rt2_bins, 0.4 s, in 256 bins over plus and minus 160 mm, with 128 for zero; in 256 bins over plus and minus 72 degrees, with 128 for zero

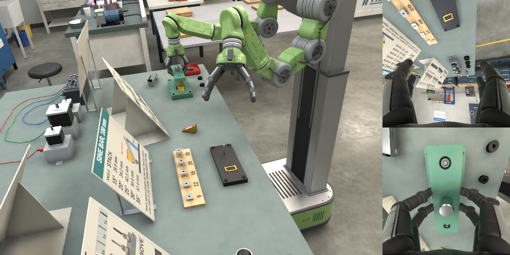R 554 -261 112, -1 0 -100, -99 10 1, 47, tips 19 -31 145, 18 31 146, -18 31 146, -18 -31 146. L 536 434 285, 30 57 -77, -88 47 0, 126, tips 18 74 147, 18 -74 147, -18 -74 147, -18 74 147. Base. Camera 851 1256 737, -18 -82 -54, -96 27 -8

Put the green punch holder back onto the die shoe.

0 128 128 120 128 128 128 191 128 128 128 128 128 128 128 128 128 128 128 128 128 128 128 128 128 128 0 128 128 128 128 128 128 128 128 128 128 128 128 128 128 128
